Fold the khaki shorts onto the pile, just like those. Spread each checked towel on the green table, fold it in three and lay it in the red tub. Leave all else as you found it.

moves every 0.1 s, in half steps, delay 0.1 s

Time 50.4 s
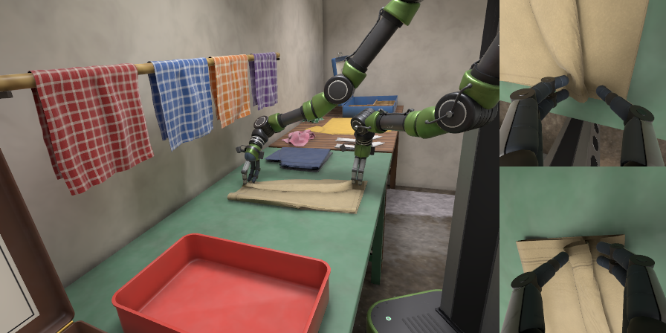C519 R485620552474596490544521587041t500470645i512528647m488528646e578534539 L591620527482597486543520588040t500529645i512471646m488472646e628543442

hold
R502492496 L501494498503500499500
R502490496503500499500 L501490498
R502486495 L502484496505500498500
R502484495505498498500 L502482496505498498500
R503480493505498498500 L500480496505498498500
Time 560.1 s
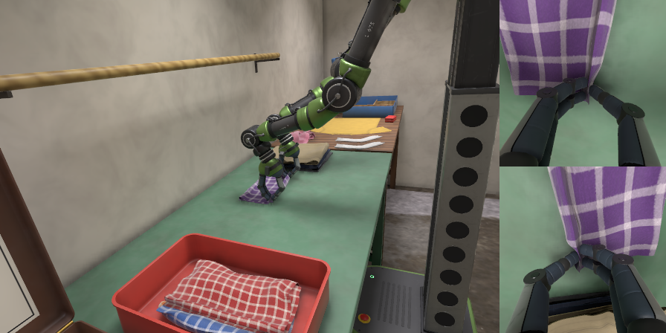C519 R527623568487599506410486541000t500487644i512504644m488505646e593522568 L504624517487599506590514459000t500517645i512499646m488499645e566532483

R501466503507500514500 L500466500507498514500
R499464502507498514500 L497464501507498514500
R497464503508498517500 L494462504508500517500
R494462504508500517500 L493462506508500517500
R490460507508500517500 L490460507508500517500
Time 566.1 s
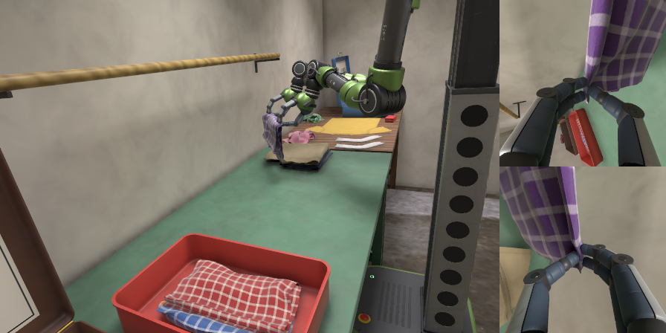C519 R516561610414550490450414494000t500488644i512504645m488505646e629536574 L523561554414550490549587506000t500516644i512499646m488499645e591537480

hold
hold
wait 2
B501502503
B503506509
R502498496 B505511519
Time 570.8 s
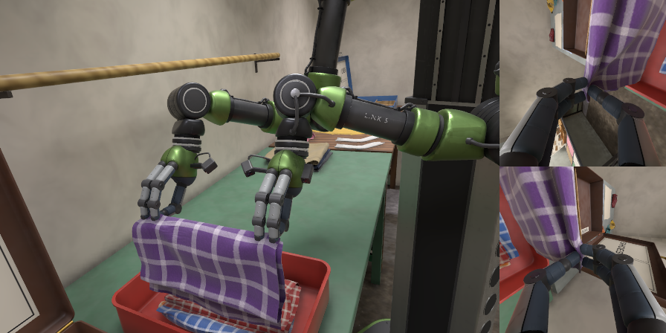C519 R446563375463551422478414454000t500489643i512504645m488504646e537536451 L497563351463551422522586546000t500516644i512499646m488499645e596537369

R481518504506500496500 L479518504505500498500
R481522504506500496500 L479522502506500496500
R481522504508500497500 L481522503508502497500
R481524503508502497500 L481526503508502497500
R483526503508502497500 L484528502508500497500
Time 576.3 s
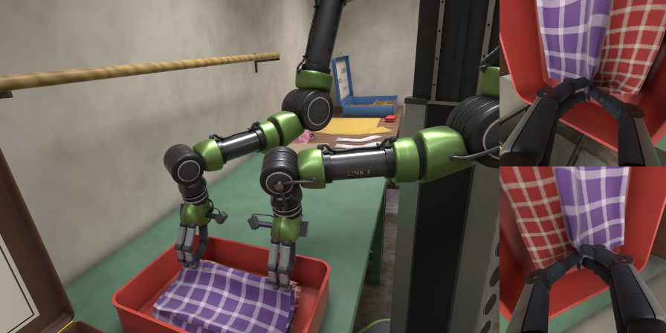C519 R453610403482591463461459418000t500489643i512504645m488504646e531534449 L503610379482591463539542582000t500516644i512499646m488500645e590536370

R509508519509500495500 L511508520509500495500
R507504514
hold
hold
hold
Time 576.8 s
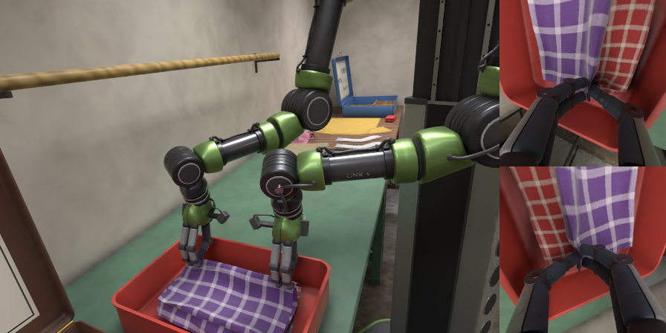C519 R454611406484593466460463416000t500489643i512504645m488504646e531534449 L504611382484593466540538583000t500516644i512499646m488500645e590535370

hold
R503498499505500498500 L503498499508500497500
R503496499511500496500t500520489i500486492m500484491 L503496499513500495500t500476488i500516490m500513492
R503494499518500493500t500505497i500502498m500501497 L503494499518500493500t500491496i500498498m500496499
R503492499521500492500t500489502i500517502m500517501 L504492502520500489500t500506501i500480501m500479502
R504488502522500490500t500484503i500520502m500520501 L504488502522502490500t500511501i500477501m500476502
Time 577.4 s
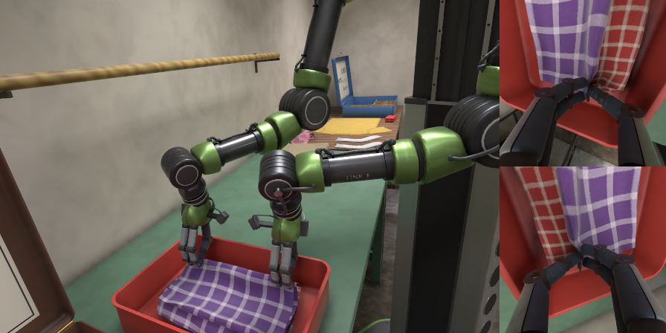C519 R454610406487595473459470414004t500488643i512509645m488509645e528533446 L505610382487596474542529586004t500514643i512494645m488493645e589535369

R507484505519500491500t500483503i500518501m500519501 L504484506519502491500t500514502i500478501m500478502
R507482510514500493500t500492501i500509500m500509500 L507482510514500493500t500507501i500489501m500490501
R508482512t500498500i500503500m500503500 L510482513i500497500m500497500
R509480515503500499500 L511482514
R511480516 L511482516499500502500
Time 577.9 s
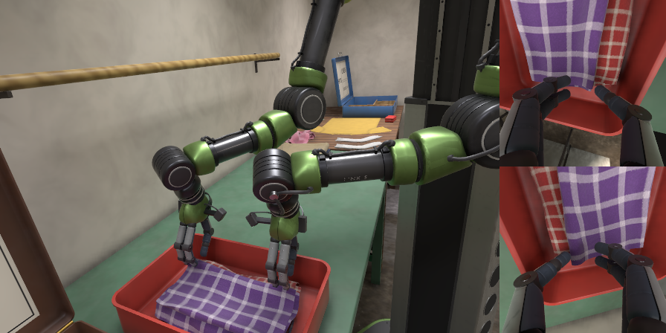C519 R455608408491598482458480412035t500473645i512526646m488525646e526532444 L506608384491598483543519588035t500527645i512475646m488475647e588535369

R509480515495500502500 L509480515497500503500
R508480512492500503500 L508480512492500503500
R507478510489500506500 L507476510489500506500
R506476507486500507500 L506476507486500507500
R506474507485500509500 L506474507485500509500
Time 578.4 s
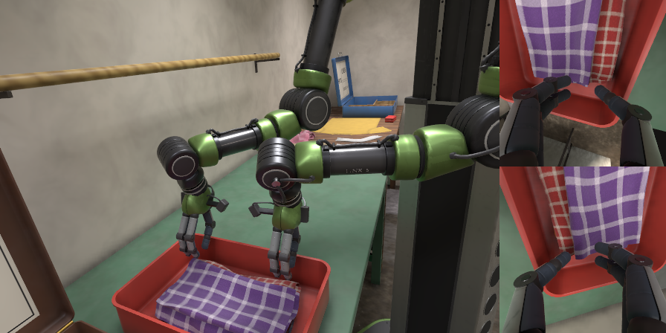C519 R456604410489597477458474413035t500473645i512526646m488525646e531534448 L507603386489597478542525587034t500527645i512475646m488475646e591536369

R506472507483500508500 L506472507483500508500
R507472505483500508500 L504472506483500508500
R503470503483500508500 L503470503483500508500
R504470502483500508500 L504472502483500508500
R502470501483500508500 L502472501483500508500
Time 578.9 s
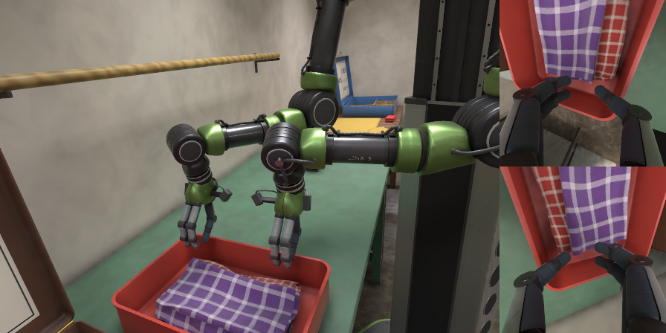C519 R456598411484593466460463416035t500473645i512526646m488525646e536536452 L507598387484593467541537584034t500527645i512475646m488475646e593536370

R504472502485500509500 L503474499483500508500
R503472499485500509500 L503474499485500509500
R503474499485500509500 L503474499485500509500
R501474498483500508500 L503474499485500509500
R501474498484500506500 L503474499486500507500
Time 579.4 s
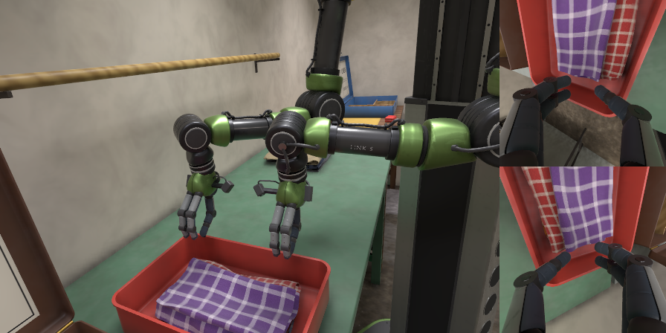C519 R456593411479588457462452421035t500473645i512526646m488525646e541537455 L507593386479588457538548579034t500526645i512475646m488475646e595536371

R501476498486500507500 L501476498486500507500
R501476498486500507500 L501476498486500507500
R501478498488500508500 L499478497486500507500
R502478496488500508500 L500478496486500507500
R502480496489500506500 L500480496489500506500
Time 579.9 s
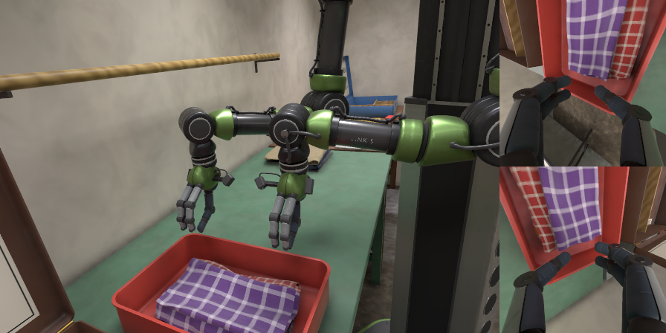C519 R456588410475582449465443426035t500473645i512526646m488525646e544537457 L507588386475582449536557574034t500526645i512475646m488475646e596537372

R500480496489500506500 L502482496489500506500
R500482496489500504500 L502484496489500504500
R500484496491500505500 L502484496489500504500
R502486496492500503500 L500486496492500503500
R502490496
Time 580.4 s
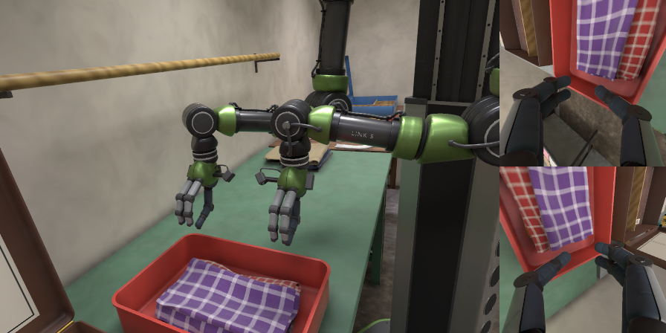C519 R456585409472578443466437430035t500473645i512526646m488525646e546538458 L506585385472578443534563570034t500526645i512475646m488475646e596537372

L501494498
R503496499497500501500 L503496499
L503496499499500502500
R503498499 L503498499
hold
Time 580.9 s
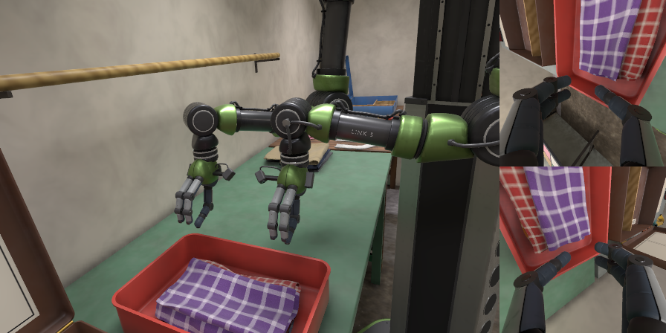C519 R455584409472576442467436431035t500473645i512526646m488525646e547538458 L506584384472577443534564569034t500526645i512475646m488475646e596537372

R503498499t500496500i500504500m500505500 Lt500504500i500495500m500495500
R502492501497500503500t500487500i500513500m500513500 L504492502495500502500t500513500i500487500m500487500
R503484503491500505500t500479500i500521500m500521500 L505486502491500505500t500520500i500479500m500480500
R502476505486500507500t500482500i500518500m500518500 L507476503486498507500t500518500i500482500m500482500
R501472507483500508500 L509472504483498508500
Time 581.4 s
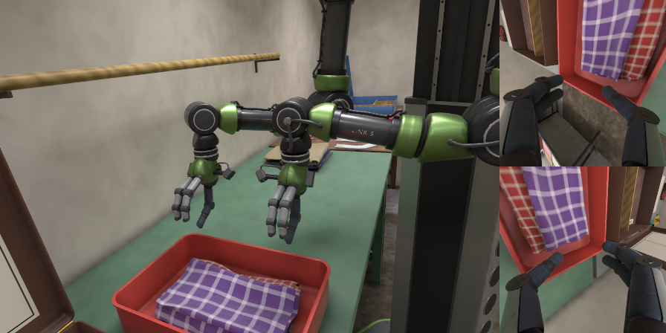C519 R455583409471574439468433434071t500455646i512543647m488543647e548538459 L506583385470574440532567567070t500544646i512457647m488457647e596537373

R500466509480500511500 L509468504481500509500
R502464510480500511500 L509466504478500510500
R502462510477500512500 L508464506477500512500
R501462507477500512500 L510462507477500512500
R500464509477500512500 L511464505477500512500
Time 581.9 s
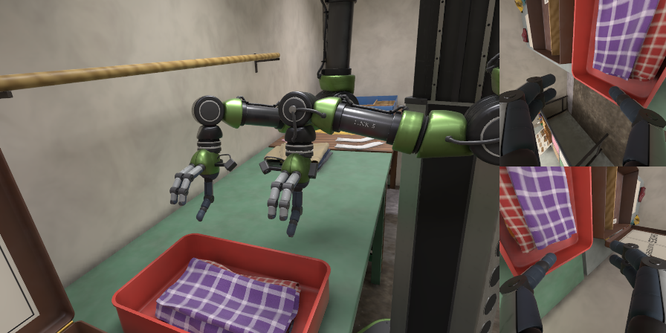C519 R455576411466562430473422444080t500451646i512547647m488548646e553538460 L508576385466563430527578556079t500549646i512452646m488452647e597537374

R501466507480500511500 L511466505477500512500
R501468507483500510500 L509470504480498511500
R502474505483500508500 L507474503483498508500
R502482505 L505482502
hold
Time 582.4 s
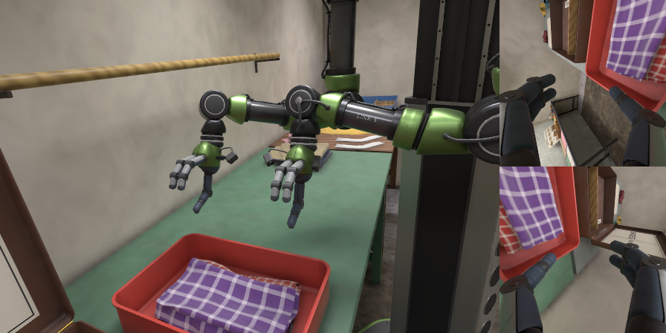C519 R455570412463551423478414454080t500451646i512547647m488548646e556538461 L509570386463551422522586546079t500549646i512452646m488452647e598537375

R502494501 L503496499497500501500
hold
hold
hold
B499500499
B493500496
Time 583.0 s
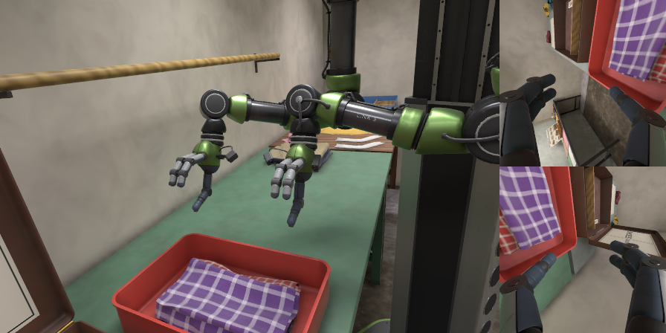C519 R455570412462550422478413455080t500451646i512547647m488548646e557538461 L509570386463550422521587545079t500549646i512452646m488452647e598537375

B480500492
B465501486
R513494506 B452501481
B443501477
B438501476
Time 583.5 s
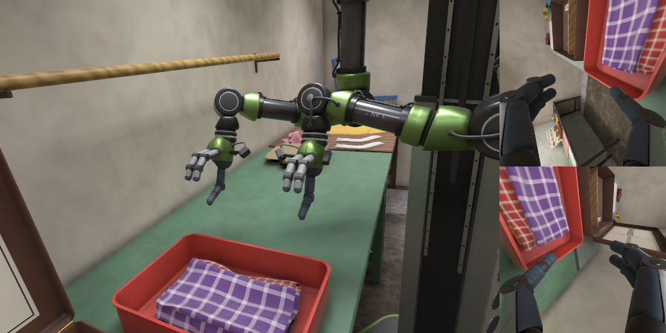C519 R468570426459550424476414456080t500451646i512547647m488548646e576538473 L521570398459550424524587544079t500549646i512452646m488452647e612537384

B439501476
B444501477
B452501480
B463501485
B477501491
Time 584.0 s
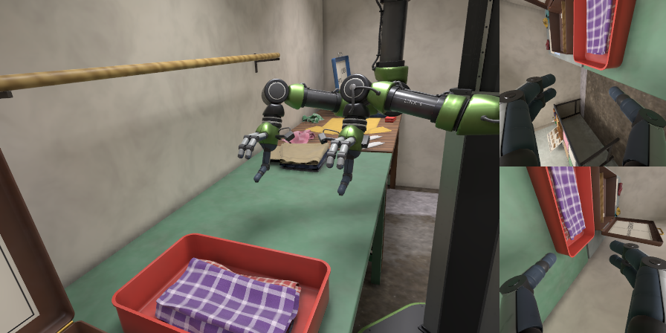C519 R496569452453550427473413458080t500451646i512547647m488548646e604538488 L546569419453550427527587542079t500549646i512452646m488452647e633537397

B491500496
hold
hold
hold
hold
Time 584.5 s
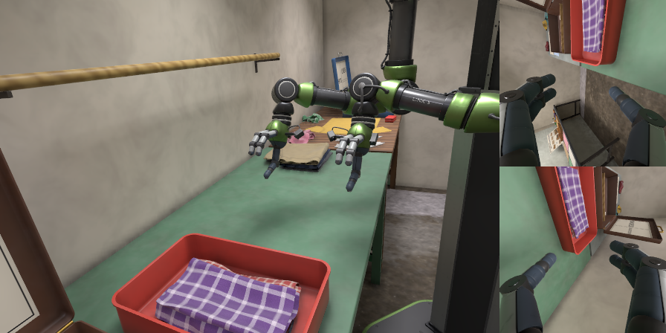C519 R498570454452550428472414458080t500451646i512547647m488548646e606538489 L548570421452550428528587542079t500549646i512452646m488452647e635537398

hold
hold
hold
hold
hold
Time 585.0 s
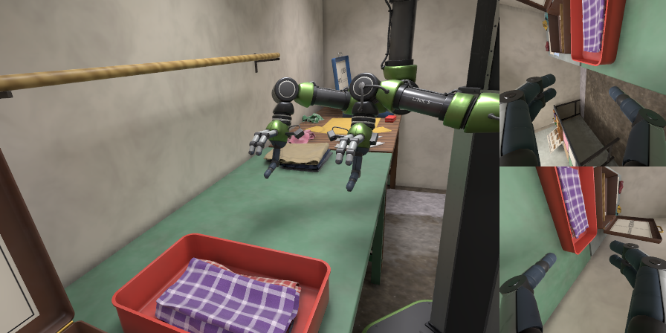C519 R499569455452550428472413458080t500451646i512547647m488548646e606538489 L549570422452550428527587541079t500549646i512452646m488452647e635537398

hold
hold
hold
hold
hold
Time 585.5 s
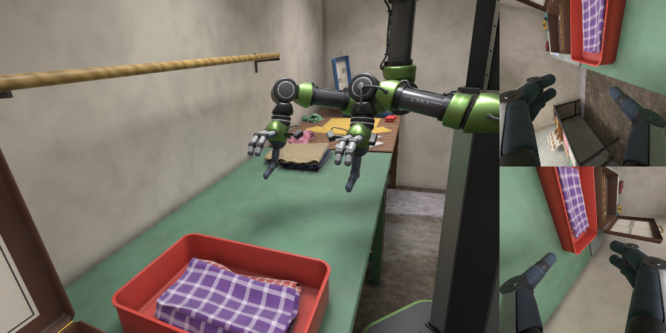C519 R499570455452550428472413458080t500451646i512547647m488548646e606538489 L549570421452550428528587542079t500549646i512452646m488452647e635537398

hold
hold
hold
hold
R503498499
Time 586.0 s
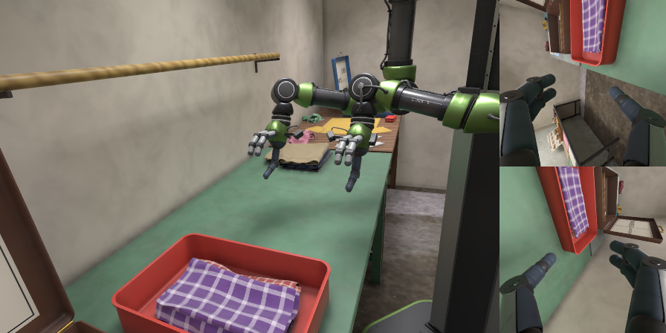C519 R499570455452550428472413458080t500451646i512547647m488548646e606538489 L548570421452550428528587542079t500549646i512452646m488452647e635537398

hold
hold
hold
hold
hold
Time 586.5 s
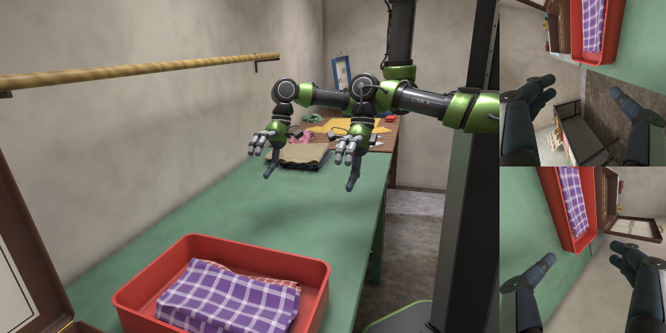C519 R499570455452550428472413458080t500451646i512547647m488548646e606538489 L549570421452550428528587542079t500549646i512452646m488452647e635537398

done
